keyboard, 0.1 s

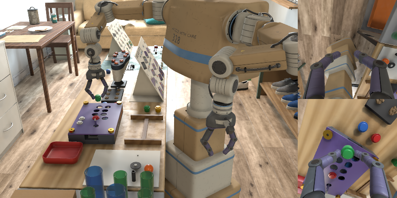R -268 643 1415, 0 100 1, 89 0 45, 29, tips 0 -23 146, 0 23 146. L 213 586 840, 0 100 0, -99 0 -17, 32, tips 0 24 146, 0 -24 147. Base. Camera 749, -1 43 90, 100 2 0

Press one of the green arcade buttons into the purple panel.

R> d3 f1 s7 x15
